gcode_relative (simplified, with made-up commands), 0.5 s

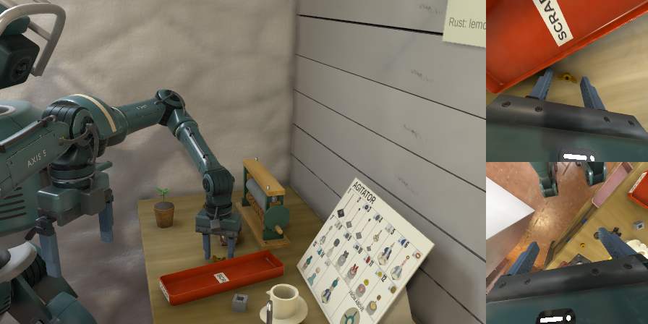R 283 -58 276, 0 0 -100, 0 100 0, 110. L 286 409 20, 0 2 -100, -99 -17 0, 52. Base. Camera 809 -575 675, -40 86 -33, 91 42 1

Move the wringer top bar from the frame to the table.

T2 G91 G1 X-0.2 Y0.1 Z15.8 A0.0 B0.0 C0.0 S58.6
